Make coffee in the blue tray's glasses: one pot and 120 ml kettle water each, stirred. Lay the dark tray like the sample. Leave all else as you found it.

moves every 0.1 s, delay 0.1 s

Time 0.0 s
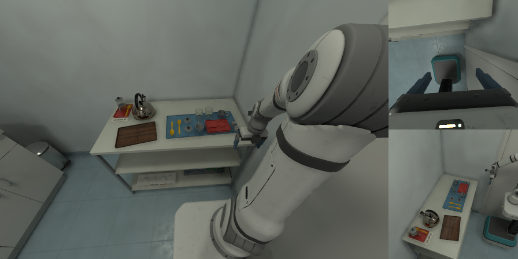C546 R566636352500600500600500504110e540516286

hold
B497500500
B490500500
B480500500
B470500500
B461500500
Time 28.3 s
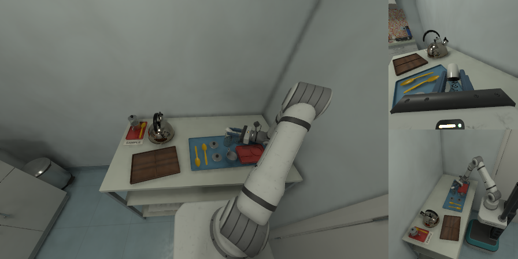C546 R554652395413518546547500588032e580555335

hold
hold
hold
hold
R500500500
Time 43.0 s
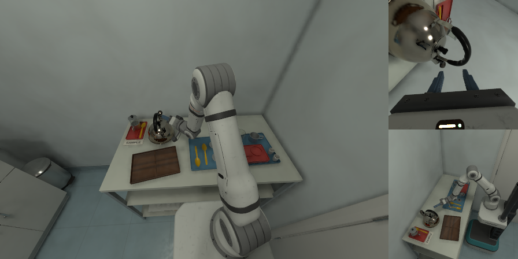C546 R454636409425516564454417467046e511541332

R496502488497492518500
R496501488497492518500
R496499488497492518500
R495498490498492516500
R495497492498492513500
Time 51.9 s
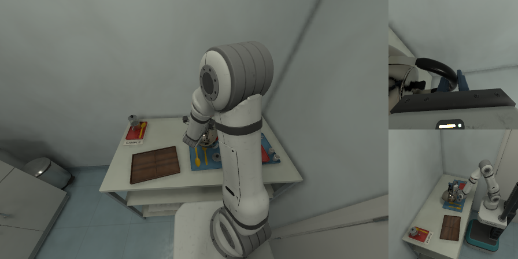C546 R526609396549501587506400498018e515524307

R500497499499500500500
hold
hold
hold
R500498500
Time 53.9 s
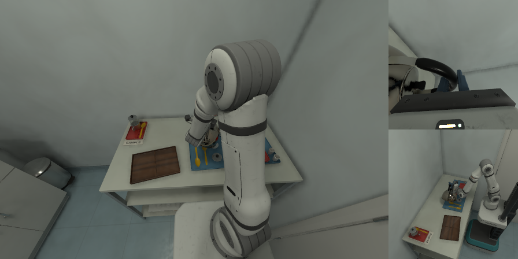C546 R529610397548505587514401498018e518523306

R516500500500500509500
R512499500500500507500
R509498500500500506500
R508497499500500506500
R507497499500500506500
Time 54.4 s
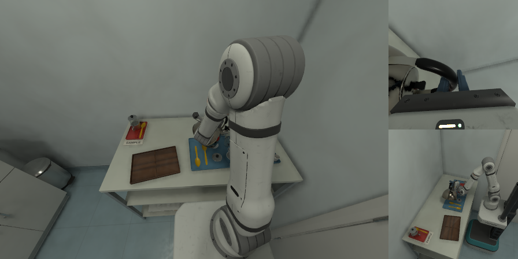C546 R537611397546512588527404499018e523522303

R505497499500500505500
R503497499
R503497499501500503500
R503497499500500504500
R503497499500500504500
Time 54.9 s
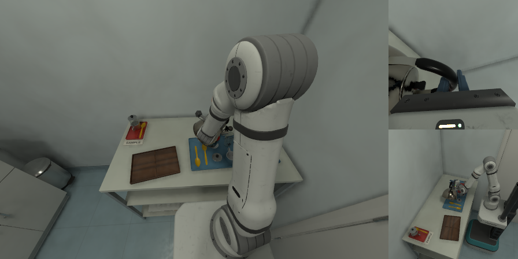C546 R539611397545514588532405499018e525521302

R503496499500500504500
R503497499501500504500
R503497499500501504500
R503498498
R502497499500500503500
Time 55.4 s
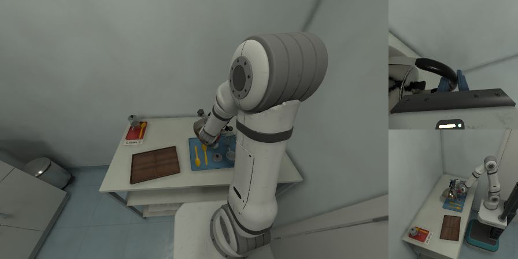C546 R541611397545516588536407499018e526520300

hold
hold
R500498499500500502500
hold
hold
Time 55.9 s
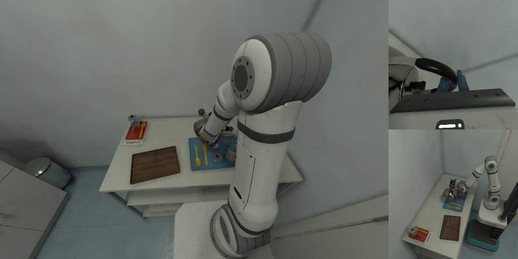C546 R542611397545517588538407499018e526520299

hold
hold
hold
hold
R499497498
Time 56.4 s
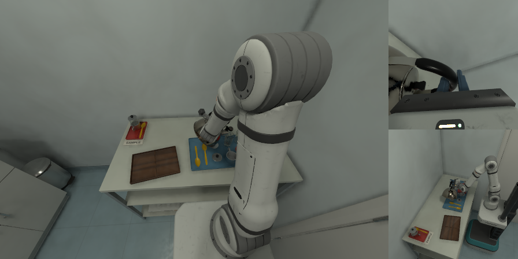C546 R542611397545518588538408499018e526520299

hold
R500497498
hold
hold
hold
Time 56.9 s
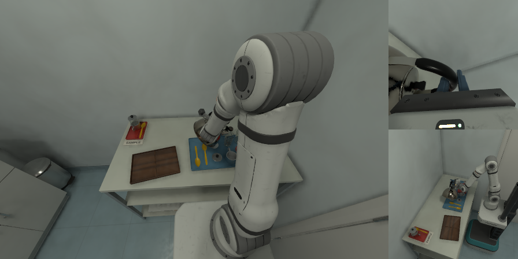C546 R542611397545518588538408499018e527520299

hold
hold
hold
hold
hold
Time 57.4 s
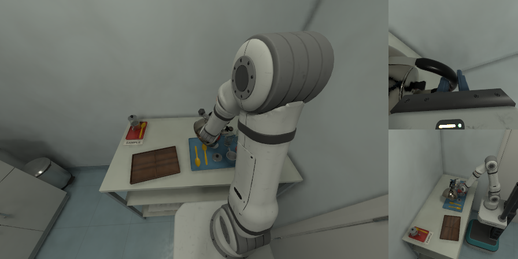C546 R542611397545518588538408499018e527520299

hold
hold
hold
hold
hold
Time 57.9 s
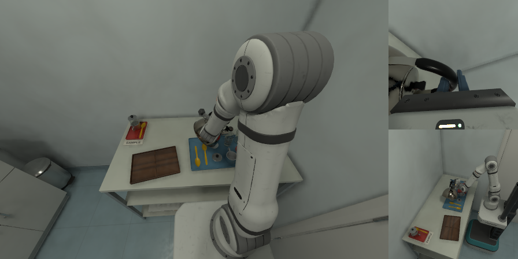C546 R542611397545518588538408499018e527520299

hold
hold
hold
hold
hold
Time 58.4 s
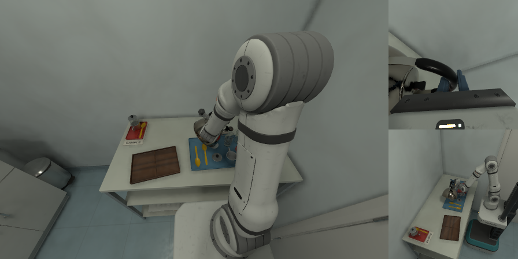C546 R542611397545518588538408499018e527520299

hold
hold
hold
hold
hold
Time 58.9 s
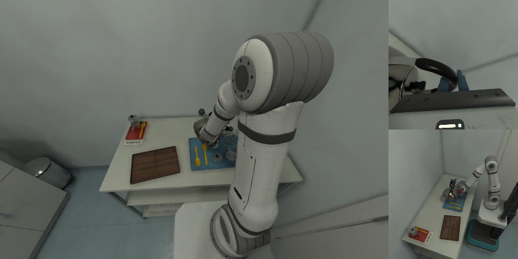C546 R542611397545518588538408499018e527520299

hold
hold
hold
hold
hold
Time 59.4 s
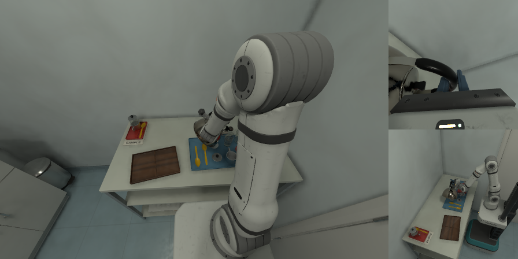C546 R542611397545518588538408499018e527520299

hold
hold
hold
hold
hold
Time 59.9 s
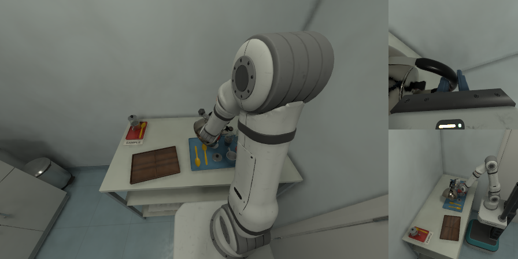C546 R542611397545518588538408499018e527520299

hold
hold
R501497499500500503500
hold
R502497499
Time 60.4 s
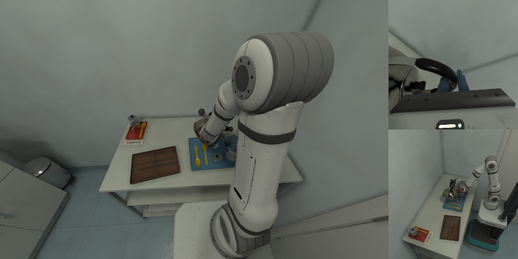C546 R542611397545518588538408499018e527519299

R501498499500500502500
R501498499500500503500
hold
hold
hold
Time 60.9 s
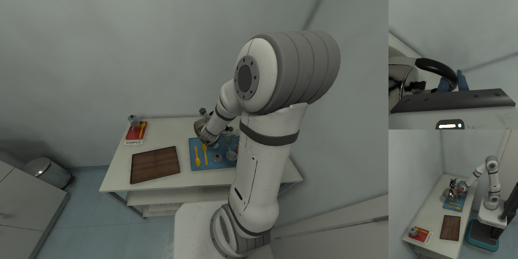C546 R542610397544519588540408499018e527519298

hold
hold
hold
hold
hold
